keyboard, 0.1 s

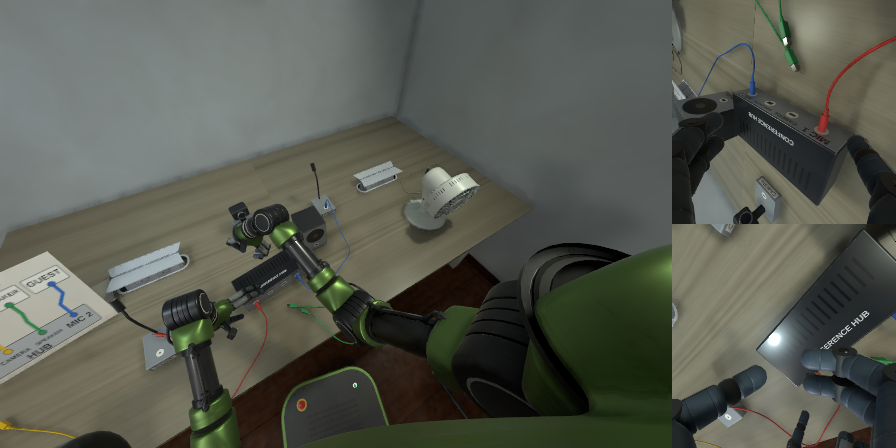R -298 670 411, -24 97 3, 97 24 -10, 27, tips 0 -22 129, 12 21 131, -12 22 131. L -284 733 257, 43 73 54, -57 68 -46, 110, tips 0 66 147, 12 -62 148, -12 -61 148. Base. Camera 1630, 0 78 63, 100 0 0

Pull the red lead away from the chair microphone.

L> z16 thumb 0 1 -1 index 0 -3 -1 middle 0 -4 -1
